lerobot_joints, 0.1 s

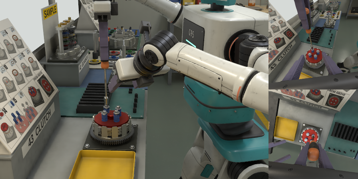R joints 117 9 -86 77 -65 103 -103, 429 3 282, 0 0 -100, -9 -100 0, 29. L joints 85 80 -72 130 -59 52 -29, 384 131 224, 22 -77 -60, -96 -28 0, 65. Torso joints 357. Base. Camera 484 970 549, -14 -92 -37, -99 15 0
{"right_j1.pos": 117.3, "right_j2.pos": 8.8, "right_j3.pos": -86.5, "right_j4.pos": 77.5, "right_j5.pos": -64.6, "right_j6.pos": 102.7, "right_j7.pos": -102.6, "right_grip.pos": 23, "left_j1.pos": 85.3, "left_j2.pos": 79.7, "left_j3.pos": -72.5, "left_j4.pos": 129.6, "left_j5.pos": -58.8, "left_j6.pos": 52.5, "left_j7.pos": -29.4, "left_grip.pos": 50, "t1.pos": 356.9, "forward.pos": 0.0, "left.pos": 0.0, "turn_left.pos": 0.0}

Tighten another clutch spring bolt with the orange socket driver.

{"right_j1.pos": 116.2, "right_j2.pos": 8.8, "right_j3.pos": -85.4, "right_j4.pos": 77.9, "right_j5.pos": -65.7, "right_j6.pos": 103.2, "right_j7.pos": -110.5, "right_grip.pos": 0, "left_j1.pos": 85.3, "left_j2.pos": 79.8, "left_j3.pos": -72.5, "left_j4.pos": 129.7, "left_j5.pos": -58.8, "left_j6.pos": 52.5, "left_j7.pos": -29.4, "left_grip.pos": 50, "t1.pos": 356.9, "forward.pos": 0.0, "left.pos": 0.0, "turn_left.pos": 0.0}
